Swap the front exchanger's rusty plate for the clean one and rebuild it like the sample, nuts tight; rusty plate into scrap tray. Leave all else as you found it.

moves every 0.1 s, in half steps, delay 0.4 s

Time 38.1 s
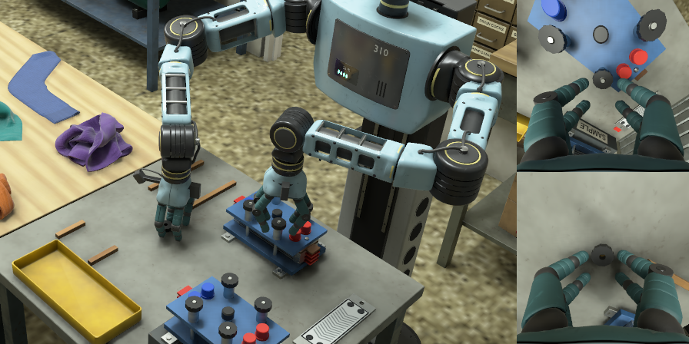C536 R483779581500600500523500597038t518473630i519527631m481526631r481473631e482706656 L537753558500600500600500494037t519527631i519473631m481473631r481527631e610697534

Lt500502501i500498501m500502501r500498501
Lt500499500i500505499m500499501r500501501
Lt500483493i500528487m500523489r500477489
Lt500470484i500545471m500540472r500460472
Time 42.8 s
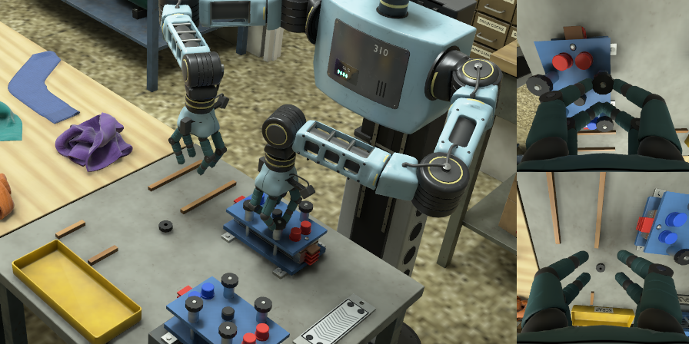C536 R492747599500600500581500441038t518473630i519527631m481526631r481473631e476694673 L533756566500600500436500423021t518518629i519481630m481495626r481505626e605708538

L510498480498358499500i498545466
L512498484500378500500i498545466
L512498491500410500500t501477490i498537478m500524483r500475483
L506498499500472500500t500492497i499514495m500509495r500491495
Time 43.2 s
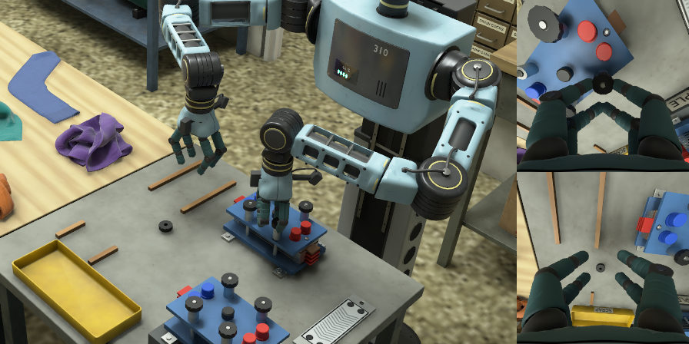C536 R492747599500600500581500442038t518473630i519527631m481526631r481473631e476694673 L532756562500600500519500402021t518518629i519481630m481495626r481505626e605710539

L498498506500532500500t500501500i500499500m500499500r500501500
L494498513500588500500t500503500i500497500m500497500r500503500
L492498519499622502500t500504500i500495500m500496500r500504500
L495500522499640502500
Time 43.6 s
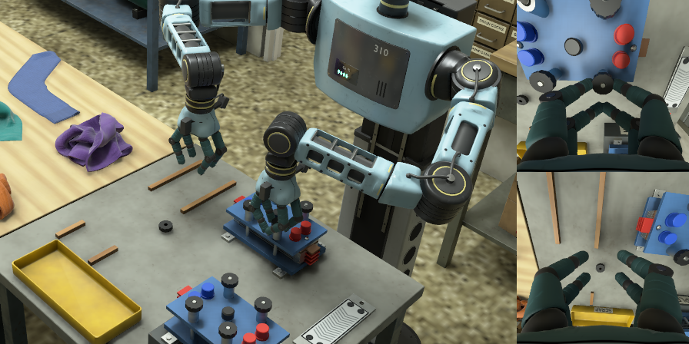C536 R493747599500600500581500442038t518473630i519527631m481526631r481473631e476694673 L534756559500600500577500436021t519519629i519481630m481495626r481505626e607713539

L497500523500646500500i500498500
L504500524500648500500m500490502r500509502
L508498522500648500500t500500501m500488503r500512503
L514498521500648500500t500501501m500488503r500512503
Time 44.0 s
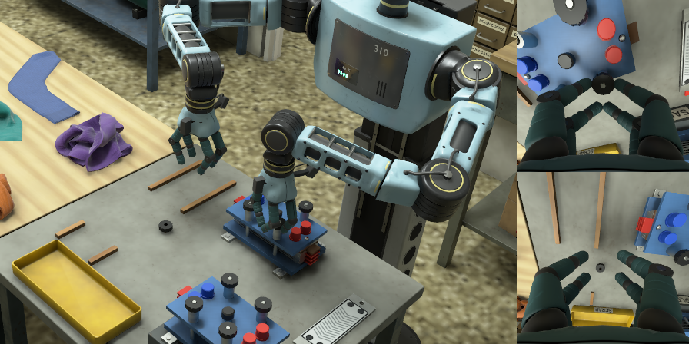C536 R493747599500600500581500442038t518473630i519527631m481526631r481473631e476694673 L533756561500600500535500406029t519523630i519477631m481492627r481509627e605711539

L519498518500646500500i500499500m500491503r500509503
L522498515500646500500r500506502
L524498509500646500500m500496501
L525500504500648500500
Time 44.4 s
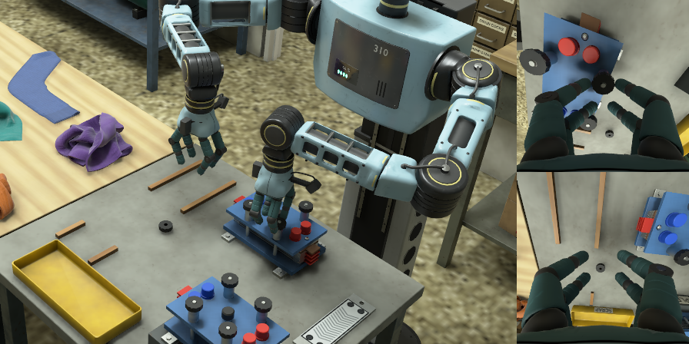C536 R492747599500600500581500442038t518473630i519527631m481526631r481473631e476694673 L533756565500600500458500409032t518524630i519476631m481485628r481515628e604709538

L527500498500648500500
L525500494500648500500
L521498489500646500500
L518498486500646500500
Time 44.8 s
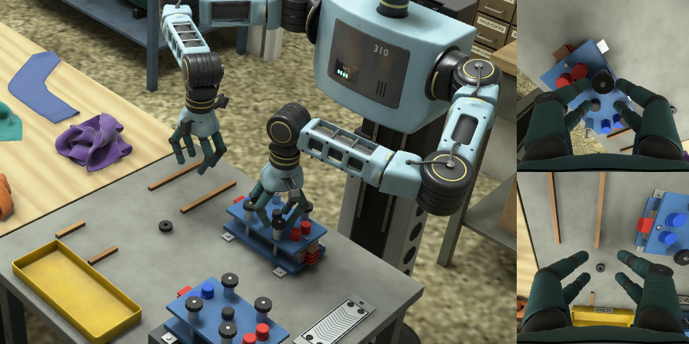C536 R492747599500600500581500442038t518473630i519527631m481526631r481473631e476694673 L536756567500600500401500486033t518525631i519475631m481476631r481524631e606706537

L515498481500646500500
L510498480500648500500
L507500478500648500500
L502500478500648500500
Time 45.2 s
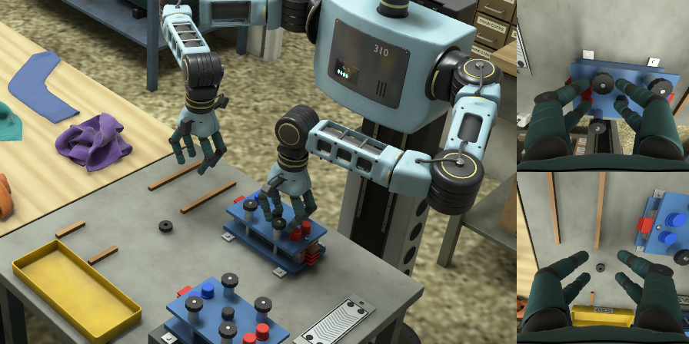C536 R493747599500600500581500442038t518473630i519527631m481526631r481473631e476694673 L540756566500600500420500560033t518525631i519475631m481475631r481524631e610704535

L496498479500648500500
L489498481500646500500
L485500483500646500500
L483500486500648500500
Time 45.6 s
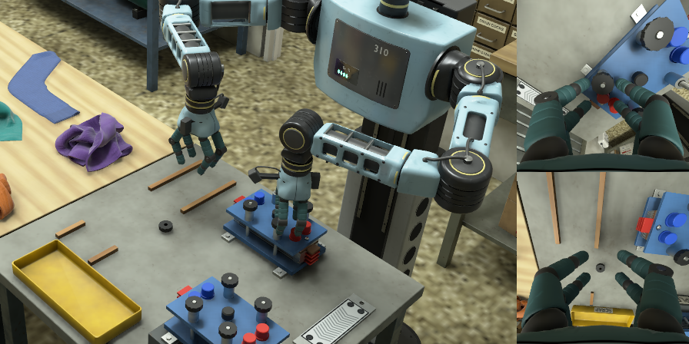C536 R493747599500600500581500442038t518473630i519527631m481526631r481473631e476694673 L542756562500600500508500600033t518525631i519475631m481475631r481524631e612701534

L482498491500644500500t500496500i500504500m500504500r500495500
L482498496500626500500
L487498500500602500500t500496500
L492500501499564502500t500496500i500504500m500504500r500496500
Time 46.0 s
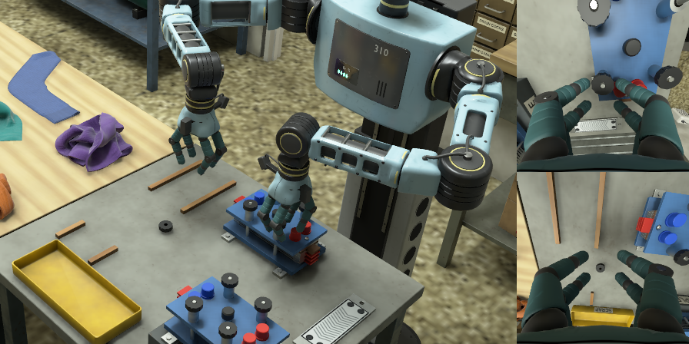C536 R493747599500600500581500442038t518473630i519527631m481526631r481473631e476694673 L540756559500600500576500565033t518525631i519475631m481475631r481524631e612700533

Lt500499500i500501500m500501500r500499500
Lt500487496i500520493m500520493r500480492
L502498501t500475488i500537480m500536480r500464479
Lt500472485i500541474m500538475r500462474
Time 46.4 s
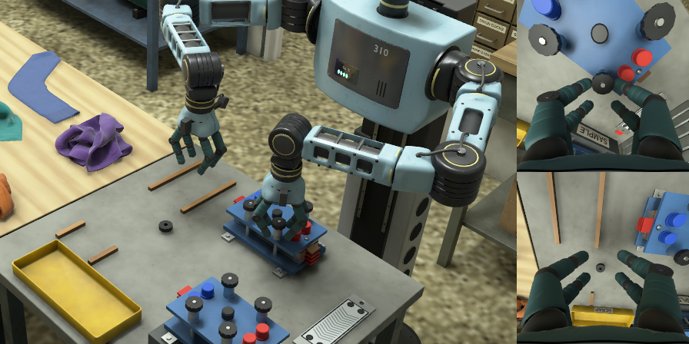C536 R493747599500600500581500442038t518473630i519527631m481526631r481473631e476694673 L536756558501600500599499487027t518521631i519478631m481478631r481520631e609698534

L503498502500496500500t500478489i500534481m500519488r500481488
L506498502500472500500t500480492i500530486m500514493r500486493
L512498501500442500500t500483494i500527488m500511495r500489495
L518498504500404500500t500484495i500525490m500510496r500490496
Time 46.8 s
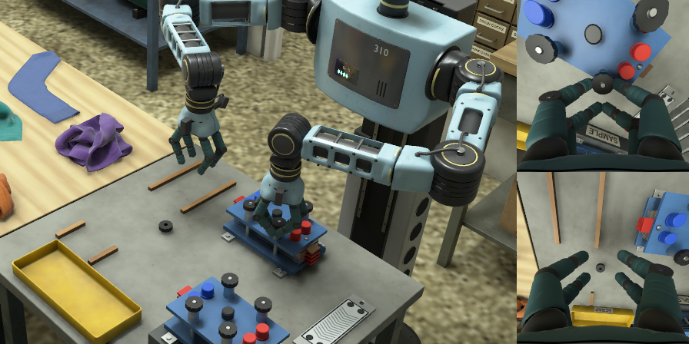C536 R493747599500600500581500442038t518473630i519527631m481526631r481473631e476694673 L536756558500600500598500479022t519519630i519481630m481494626r481504625e609698534

L521498506500376500500t500486495i500522491m500508497r500492497
L523498510500360500500t500487496i500520493m500506498r500495498
L522498515500354500500t500489497i500516494m500503499r500497499
L518498519500352500500t500491498i500514496m500501500r500499500
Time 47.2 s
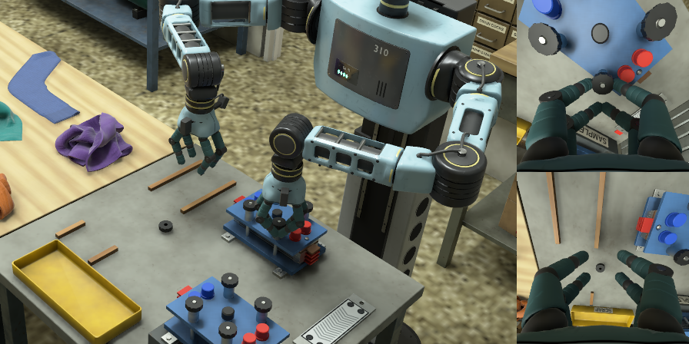C536 R493747599500600500581500442038t518473630i519527631m481526631r481473631e476694673 L537756558500600500600500494022t518519630i519481631m481494626r481504626e610698534

L514498521501352498500t500493498i500512496m500498500r500502501
L507500523502352501500t500494498i500509497m500496501r500504501e496504502
L503500525500352500500t500496499i500507498m500495502r500505502e492508504
L499498524500352500500i500506498m500495502r500506502e489506504
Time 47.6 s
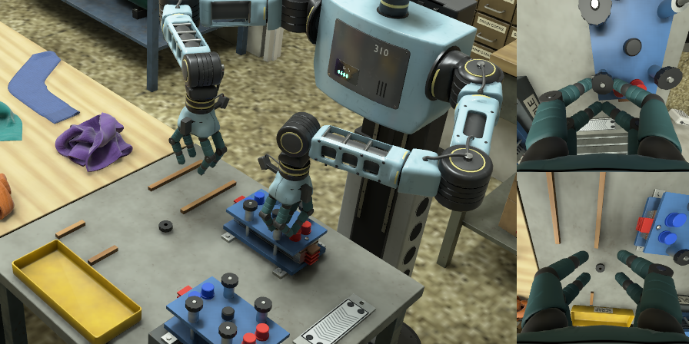C536 R493747599500600500581500442038t518473630i519527631m481526631r481473631e476694673 L541756560500600500567500574023t518519631i519480631m481493627r481505627e612700533

L493498522500352500500e484514508
L490500520500354500500i500508498m500499500r500502500e484514508
L485500516500354500500t501494499i500509498m500501500r500499500
L483500512500352500500t501493498i500510497m500503499r500497499
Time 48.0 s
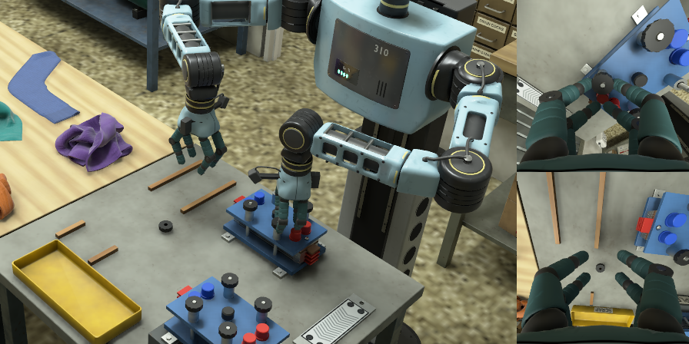C536 R493747599500600500581500442038t518473630i519527631m481526631r481473631e476694673 L542756564500600500483500599024t518519631i519479631m481489629r481509628e612701534

L481498508500352500500i500511497m500503499r500496499
L480500502500352500500t500494498i500510497m500501499r500498499
L480500497500352500500t500495498i500508497m500498500r500501500
L481500492500352500500t500496499i500506498m500496501r500504501
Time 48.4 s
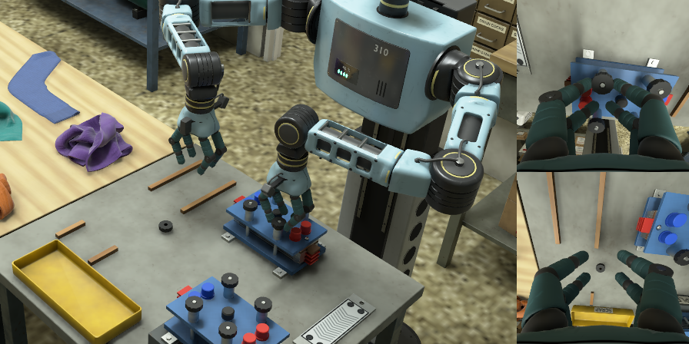C536 R493747599500600500581500442038t518473630i519527631m481526631r481473631e476694673 L539756567500600500413500549024t518519631i519479631m481487629r481511629e609704535

L484498488500352500500
L487498484499354502500t500494499i500509498m500501500r500499500
L492500481499354502500t500491497i500513496m500506498r500494498
L496500479500352500500i500514496m500507498
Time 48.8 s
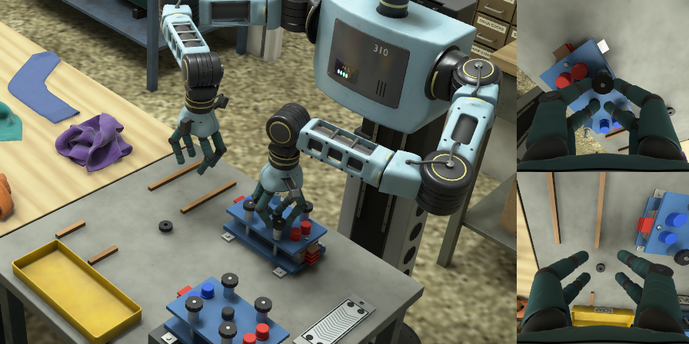C536 R492747599500600500581500442038t518473630i519527631m481526631r481473631e476694673 L535756567500600500407500463024t519520631i519480631m481488629r481510628e606706537

L500500477500352500500i500512496m500504498r500496498
L506498479500352500500t500493498i500510497m500499500r500501500
L510498480500356500500t500495498i500508497m500497501r500503501
L512498484500374500500t500495499i500507498m500496502r500504502
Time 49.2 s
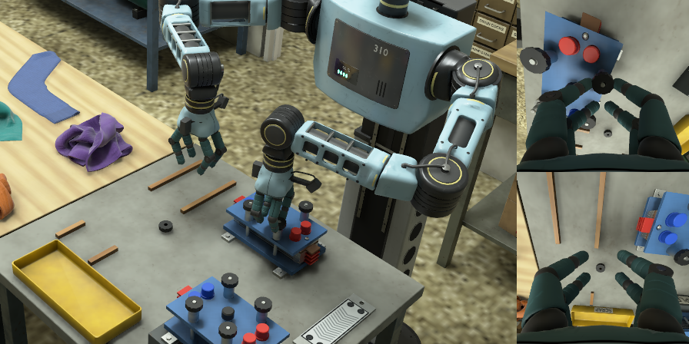C536 R492747599500600500581500442038t518473630i519527631m481526631r481473631e476694673 L532756564500600500471500404023t518519631i519480631m481489628r481509628e604708538

L511500489500404500500t500496499i500506498
L507500498500466500500t500499500i500502500m500501500r500499500
L499498504500530500500t500501500i500499500m500501499r500499499
L493498512500588500500t500503500i500497500m500499499r500501499
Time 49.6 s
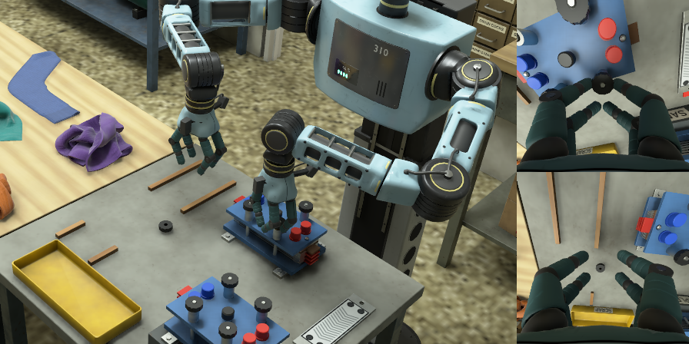C536 R492747599500600500581500442038t518473630i519527631m481526631r481473631e476694673 L533756560500600500547500412023t518519631i519480631m481490628r481508628e606711539

L491500518500622500500t500505500i500495500m500496500r500504500
L494500523500640500500t500506500i500494500m500490502r500512502
L499498524499646502500t500503500i500497500m500489502r500512502
L504498524499646502500i500500499m500491502r500511502
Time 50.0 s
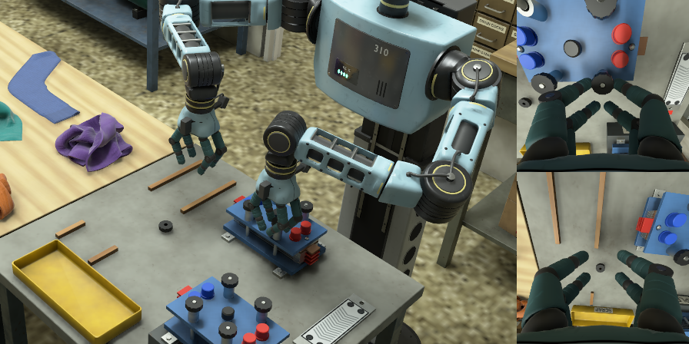C536 R493747599500600500581500442038t518473630i519527631m481526631r481473631e476694673 L534756559500600500567500426026t518521631i519478631m481489629r481509628e607712539

L510498523500646500500t500499500i500501500m500494501
L514498521500646500500i500501500r500504501
L519500518500648500500m500498501
L523500513500648500500
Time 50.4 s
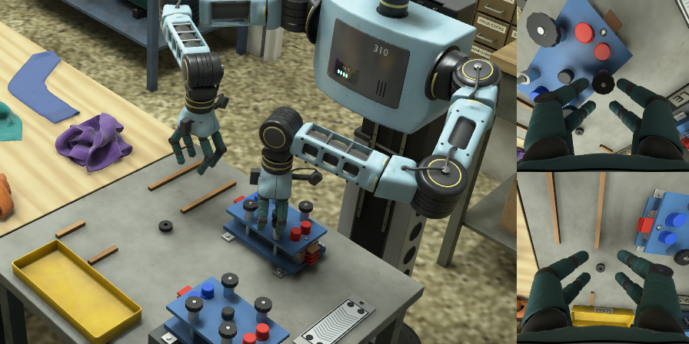C536 R492747599500600500581500442038t518473630i519527631m481526631r481473631e476694673 L532756563500600500501500400036t518526631i519474631m481482630r481517630e604709539

L524500509500648500500m500499500r500501500
L525498504500646500500
L526498500500646500500
L525498494501646498500
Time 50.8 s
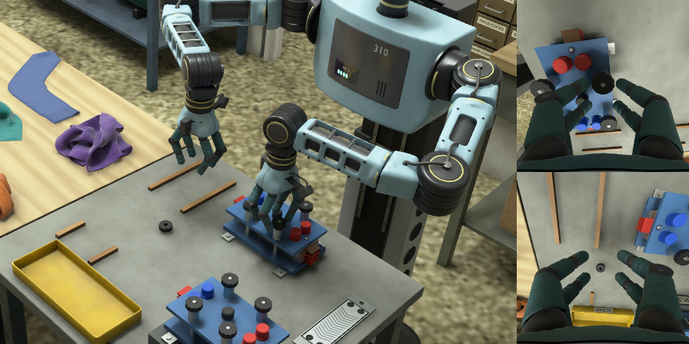C536 R492747599500600500581500442038t518473630i519527631m481526631r481473631e476694673 L534756567500600500416500446034t518525631i519475631m481476631r481524631e605707538

L521500489501648498500
L518500484500648500500
L515498481500648500500
L510498480500646500500
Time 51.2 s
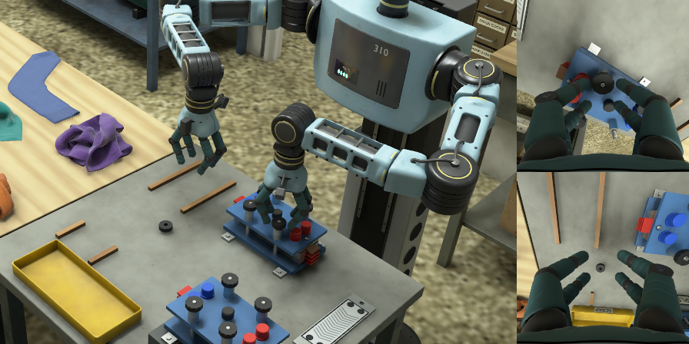C536 R492747599500600500581500442038t518473630i519527631m481526631r481473631e476694673 L538756567500600500405500531034t518525631i519475631m481475631r481525631e608704536

L507498478500646500500
L500500477500648500500
L496500479500648500500
L491500483500648500500
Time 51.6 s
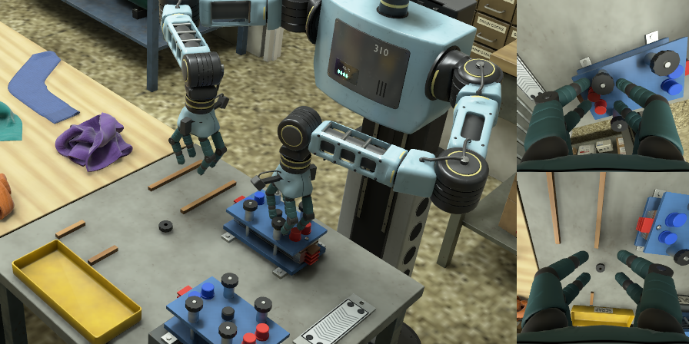C536 R493747599500600500581500442038t518473630i519527631m481526631r481473631e476694673 L541756564500600500465500594034t518525631i519475631m481475631r481525631e611702534

L487498484500646500500
L481498488500648500500
L481498492500644500500t500495500i500505500m500504500r500496500
L482498496500626500500
